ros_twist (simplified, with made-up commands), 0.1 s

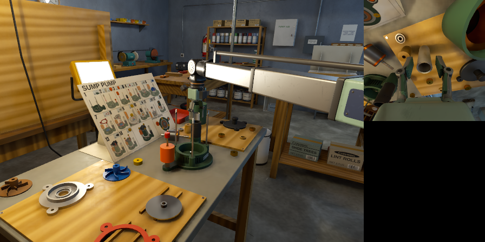R 861 -462 71, 0 0 -100, -25 -97 0, 52. Base. Camera 372 487 406, 49 -81 -32, -86 -52 2

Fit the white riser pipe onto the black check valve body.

twist: {linear: {x: 0.000, y: 0.000, z: -0.003}, angular: {x: 0.00, y: 0.00, z: 0.00}}
gripper: {position: 0.016}
cmd_vel: {linear: {x: 0.000, y: 0.000}, angular: {z: 0.00}}
